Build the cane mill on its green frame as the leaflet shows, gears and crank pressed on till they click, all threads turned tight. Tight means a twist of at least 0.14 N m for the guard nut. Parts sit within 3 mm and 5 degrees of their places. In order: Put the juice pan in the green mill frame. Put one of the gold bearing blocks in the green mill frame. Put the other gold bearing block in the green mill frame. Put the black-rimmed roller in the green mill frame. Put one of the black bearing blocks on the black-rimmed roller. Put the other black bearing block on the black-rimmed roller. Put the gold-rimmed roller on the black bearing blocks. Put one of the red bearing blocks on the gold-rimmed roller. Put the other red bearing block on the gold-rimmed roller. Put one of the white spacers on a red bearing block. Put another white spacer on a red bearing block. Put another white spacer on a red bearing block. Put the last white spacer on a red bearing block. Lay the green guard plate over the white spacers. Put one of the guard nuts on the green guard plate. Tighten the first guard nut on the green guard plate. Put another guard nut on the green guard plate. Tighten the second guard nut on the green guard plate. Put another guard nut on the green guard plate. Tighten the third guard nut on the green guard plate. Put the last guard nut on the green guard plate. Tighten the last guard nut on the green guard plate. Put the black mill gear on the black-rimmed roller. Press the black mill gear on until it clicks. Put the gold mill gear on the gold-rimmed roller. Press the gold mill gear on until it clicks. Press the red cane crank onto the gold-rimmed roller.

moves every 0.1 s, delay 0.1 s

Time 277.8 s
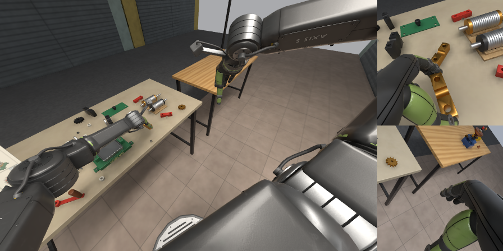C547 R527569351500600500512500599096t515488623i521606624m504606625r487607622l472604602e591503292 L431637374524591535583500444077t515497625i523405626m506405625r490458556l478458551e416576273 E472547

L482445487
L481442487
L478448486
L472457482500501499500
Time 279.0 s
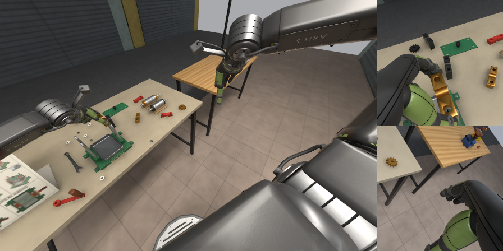C547 R527568351500600500512500599096t515488623i521606624m504606625r487607622l472604602e592503292 L392606350526589537580501440077t515497625i523405626m506405625r490457556l478458551e380559244 E472547

hold
hold
hold
hold
L504499503
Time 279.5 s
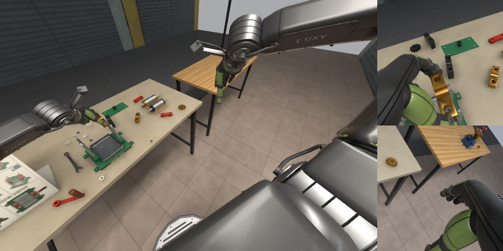C547 R527569351500600500512500599096t515488623i521606624m504606625r487607622l472604602e591503292 L391607350526589537580501440077t515497625i523405626m506405625r490457556l478458551e380559243 E472547

L507501507
R500499499 L508504508
L506505506
L503506502
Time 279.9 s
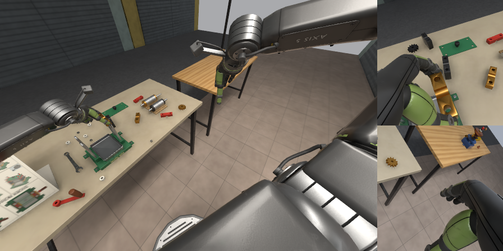C547 R527569351501600500512500599096t515488623i521606624m504606625r487607622l472604602e591503292 L394608353526589536580501440077t515497625i523405626m506405625r490457556l478458551e381560246 E472547

L501505499
L500504498
L500502498
hold
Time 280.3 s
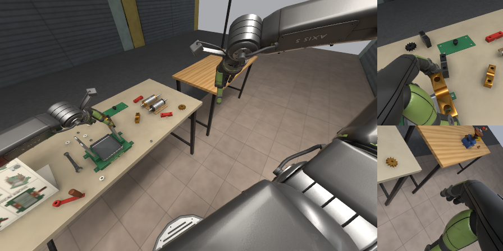C547 R527569351500600500512500599096t515488623i521606624m504606625r487607622l472604602e591503292 L395611354526589537580501440077t515497625i523405626m506405625r490457556l478458551e382561247 E472547

hold
hold
L499502499500500501500
L499508499
L500516499499500501500
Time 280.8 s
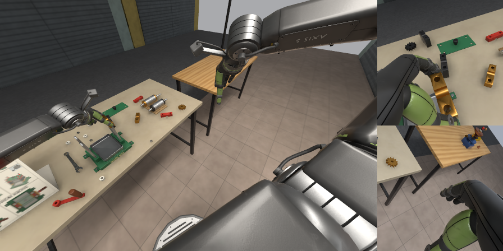C547 R527569351500600500512500599096t515488623i521606624m504606625r487607622l472604602e591503292 L394612354526590536580501440077t515497625i523405626m506405625r490457556l478458551e382562247 E472547

L500522499
L500528498
L499533498
L499533498
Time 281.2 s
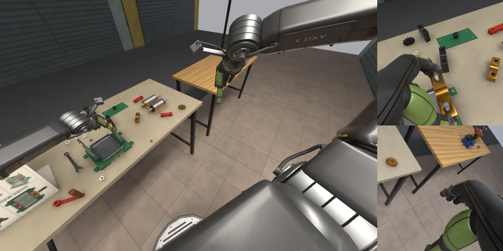C547 R527569351500600500512500599096t515488623i521606624m504606625r487607622l472604602e591503292 L394622354525590535580501440077t515497625i523405626m506405625r490457556l478458551e384567248 E472547

L500531498
L500526499
L500520499t502450490i499526500
L500512498
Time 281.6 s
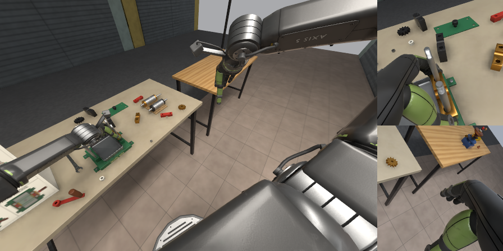C547 R527569351500600500512500599096t515488623i521606624m504606625r487607622l472604602e591503292 L394637353525590535580501440077t515497625i523405626m506405625r490457556l478458551e386574249 E472547

L499506498t501461495i500520501m500521498
Lt501487500i500507501m500507500
Lt500501500i500499500m500499500
L500500499t500503500i499497500m500497500
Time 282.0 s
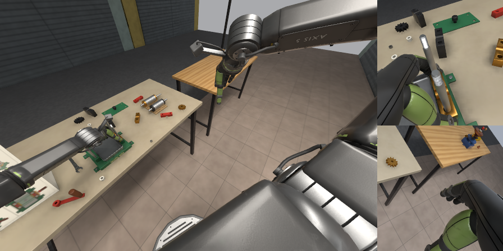C547 R527569351500600500512500599096t515488623i521606624m504606625r487607622l472604602e591503292 L394641353525590535580501440078t515498625i523405626m506405626r490457556l478458551e387576249 E472547

Lt500504500i500495500m500495500
Lt500513498i500491499m500489500r500500503l500501504
Lt500510499m500493500r500501504l500501503
Lt500506499i500498499m500497499r500502507l501502506
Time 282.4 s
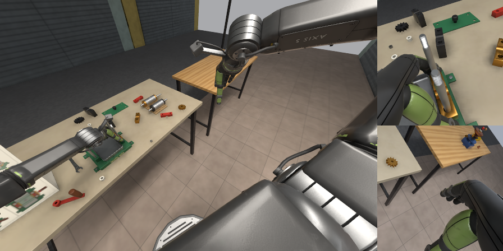C547 R527569351500600500512500599096t515488623i521606624m504606625r487607622l472604602e591503292 L394641354525590535580502440092t515505624i523398625m506398626r490457557l478459552e387576250 E472547

Lr500501504l501501503
Li501499500m500501500r500499503l500500503
Lt500499500r500500502l500500502
Lr500500502
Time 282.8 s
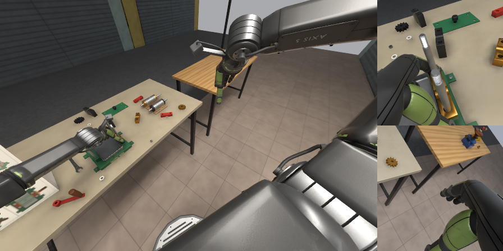C547 R527569351500600500512500599096t515488623i521606624m504606625r487607622l472604602e591503292 L394641354525590535580502440096t515511623i523399626m506395625r490459563l478460557e387576250 E472547

hold
Lr500501501l501500501
Lr500501501
Lr500501501
R501498499
R503498499500501500500
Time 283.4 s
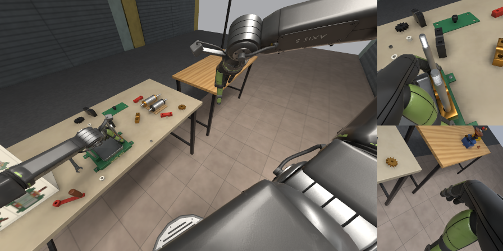C547 R527569351500600500512500599096t515488623i521606624m504606625r487607622l472604602e591503292 L394641354525590535580502440096t515510623i524397625m506396625r490460566l479461559e387576250 E472547

R505497499500502501500
R508496500501502501500
R511496501501503501500e506502494
R514495501501504502500e508502492
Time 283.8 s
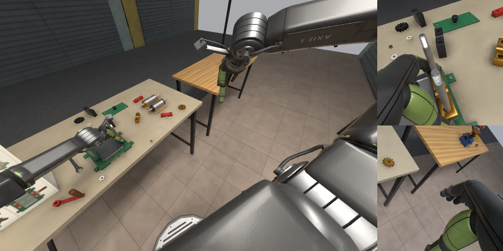C547 R530568352499600501515499599096t515488623i521606624m504606625r487607622l472604602e593504291 L394641354525590535580502440096t515510623i524397625m506396625r490460566l479460559e387576250 E472547

R516494500501505503500e510504491
R518495500500506503500e512506491
R520496500500506503500e513508491
R522496500500506503500e514510490
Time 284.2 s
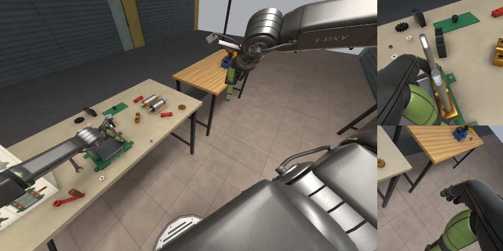C547 R537566353495600501523500597096t515488623i521606624m504606625r487607622l472604602e598506287 L394641354525590535580502440096t515510623i524397625m506396625r490460566l479460559e387576250 E472547

R522497499500506504500e515511489
R522498498500507505500
R522500497499507505500
R521502497499506506500
